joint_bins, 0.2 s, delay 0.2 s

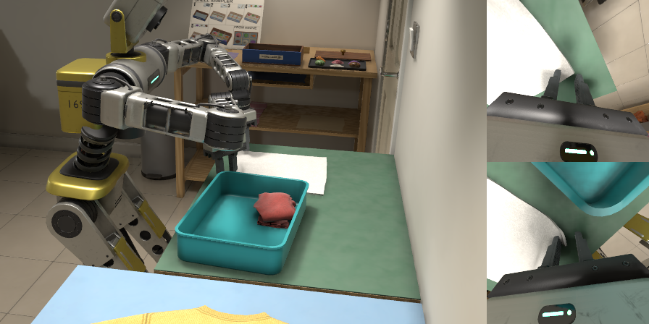R joints 85 16 -97 120 77 -87 -30, 309 -5 826, 9 -1 -100, -71 -70 -6, 28. L joints 84 72 -97 135 75 -80 105, 321 251 827, 9 0 -100, -64 76 -6, 28. Torso joints 336. Base. Camera 508 -1490 1473, -10 92 -37, 99 11 2

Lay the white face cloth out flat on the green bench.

130 132 130 135 131 126 130 68 130 134 130 132 132 126 124 69 128 128 128 128
